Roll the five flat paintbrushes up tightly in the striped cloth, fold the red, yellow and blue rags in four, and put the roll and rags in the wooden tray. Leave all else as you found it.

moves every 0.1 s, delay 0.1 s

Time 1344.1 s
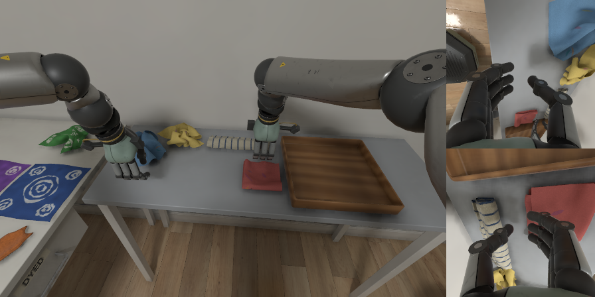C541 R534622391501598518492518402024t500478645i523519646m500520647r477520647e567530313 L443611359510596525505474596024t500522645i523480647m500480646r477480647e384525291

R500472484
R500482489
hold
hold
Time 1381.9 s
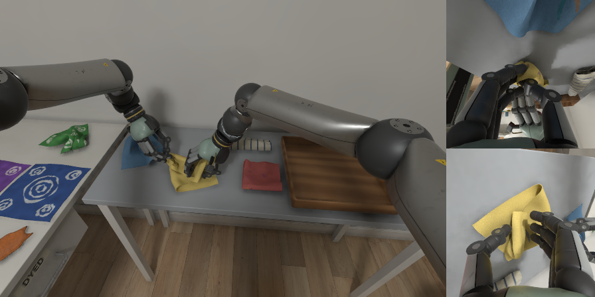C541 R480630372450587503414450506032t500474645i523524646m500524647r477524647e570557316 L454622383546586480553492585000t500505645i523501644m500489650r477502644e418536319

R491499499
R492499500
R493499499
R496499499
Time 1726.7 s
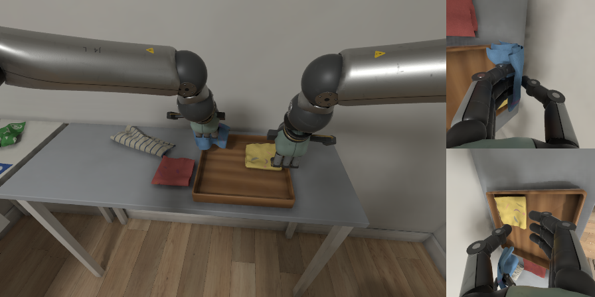C541 R543603367503587550494550414031t500475645i523522647m500523647r477523647e601513296 L492595393505570572505428569000t500507643i523487646m500490645r477487647e423521315

R501498493 L519501523
R501498493 L517504523
R501498493 L515506524
R501498494 L510511524
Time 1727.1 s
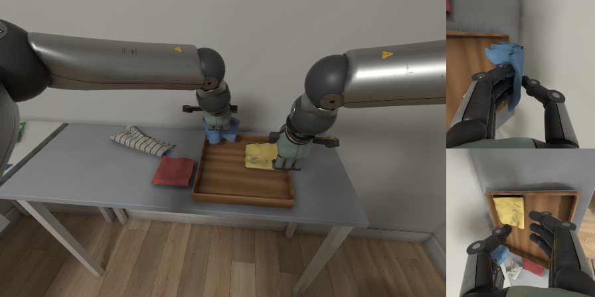C541 R543603364503587550494550414031t500475645i523522647m500523647r477523647e602513295 L500597404505570571505428570000t500507643i523487646m500490645r477487647e433524319

R501498494 L505514523
R500498493 L502517519
R500498494 L500517512e510512504
R500498496 L500513505
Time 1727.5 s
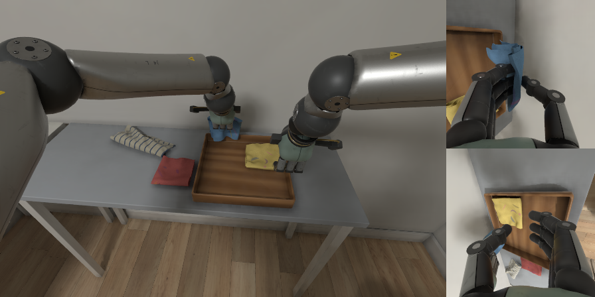C541 R544602362503587550494550414031t500475645i523522647m500523647r477523647e603512294 L502604414505570571505428570000t500507643i523487646m500490645r477487647e439530322

R500498497 L500508501
L499503499
hold
hold
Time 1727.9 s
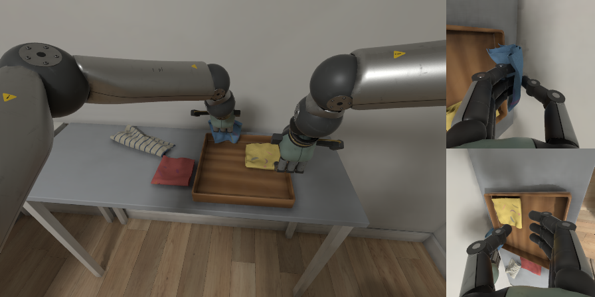C541 R544601361503587550494550414031t500475645i523522647m500523647r477523647e603512293 L502608415505570572505428569000t500507643i523487646m500490645r477487647e441532322

L500499499
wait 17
L499500498
L499502497
L499505494
L499508492499500500500
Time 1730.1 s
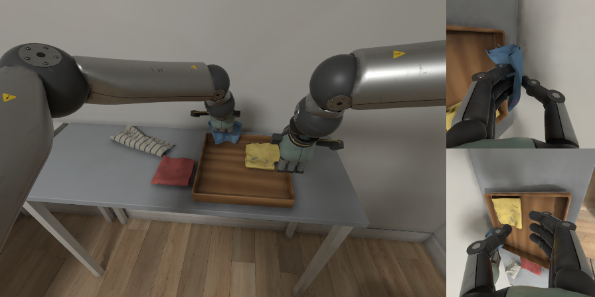C541 R544602361503587550494550413031t500475645i523522647m500523647r477523647e603512293 L502608414505570572505428569000t500507643i523487646m500490645r477487647e441532322

L499509491
L499510490499500500500
L498511489498500500500
L498511489498500500500
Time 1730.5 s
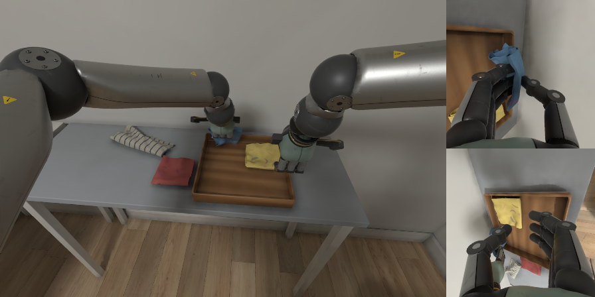C541 R544602361503587550494550413031t500475645i523522647m500523647r477523647e603512293 L502612411505570571505429570000t500507643i523487646m500490645r477487647e439534323

L499511488498500500500
L499510488
L498510489498500500500
L498510489497500500500
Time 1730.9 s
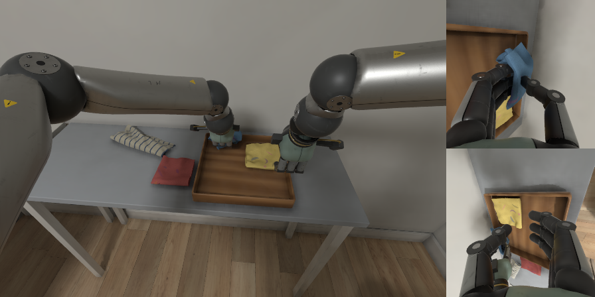C541 R544602361503587550494550413031t500475645i523522647m500523647r477523647e603512293 L502617406505572569505431572000t500507643i523487646m500490645r477487647e438535323

L499510488497500500500
L499510487497500500500
L499509488497500500500
L499509488497500500500
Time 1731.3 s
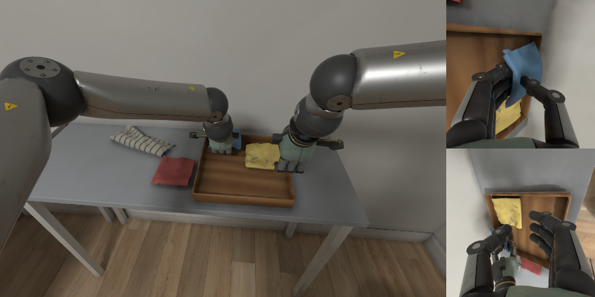C541 R544602361503587550494550413031t500475645i523522647m500523647r477523647e603512293 L502622401505575566505434575000t500507643i523487646m500490645r477487647e437537323

L499509488497500501500
L498509487497500501500
L499507487498500500500
L499507486498500500500
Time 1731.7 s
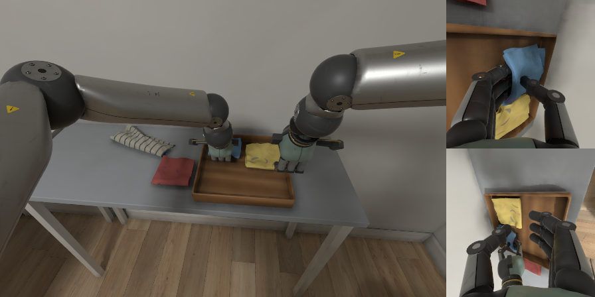C541 R544602361503587550494550413031t500475645i523522647m500523647r477523647e603512293 L501627396504578562506438578000t500507643i523487646m500490645r477487647e436538324

L498507487497500500500e500501500
L498506490
L499503492499500500500
L499502495499500500500
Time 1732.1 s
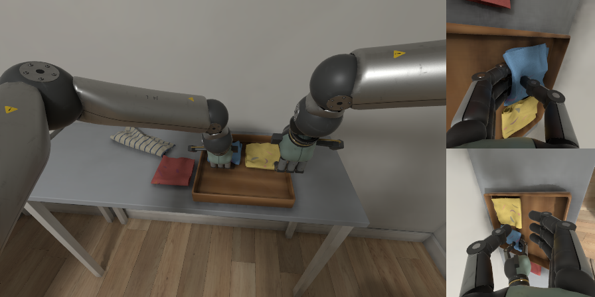C541 R544601361503587550494550413031t500475645i523522647m500523647r477523647e603512293 L501630391504580560505440580000t500507643i523487646m500490645r477487647e436539324

hold
hold
hold
L500498500t500511502i500498500m500494501r500497500
L500497501t500517502i500494500m500490501r500494500
